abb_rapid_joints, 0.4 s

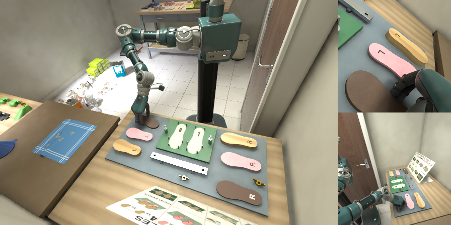R joints 56 103 -80 129 41 -50 74, 383 -414 26, 0 -1 -100, 91 -42 1, 43, tips 15 21 124, 23 80 126, 7 78 124, -10 40 63, -21 39 57. Torso joints 611. Base. Camera 976 -195 647, -71 -10 -70, -2 99 -12
MoveAbsJ [55.6,103.4,-79.5,129.1,41.5,-50.2,74.2], vmax, fine, tool0;
g_MoveTo 43.2;
Set_thumb [14.9,20.8,123.9];
Set_index [23.2,80.5,125.6];
Set_middle [6.6,77.6,124.4];
Set_ring [-9.9,40.1,63.3];
Set_little [-21.2,39.2,56.9];
Set_torso [610.9];
Set_base [0.0,0.0,0.0];

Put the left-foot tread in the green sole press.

MoveAbsJ [58.1,104.1,-79.6,129.9,42.9,-52.3,73.5], vmax, fine, tool0;
g_MoveTo 25.9;
Set_thumb [16.9,41.3,119.1];
Set_index [22.7,69.4,124.3];
Set_middle [5.6,68.1,122.5];
Set_ring [-9.8,40.1,58.4];
Set_little [-20.8,40.1,53.2];
Set_base [-0.1,0.1,0.0];
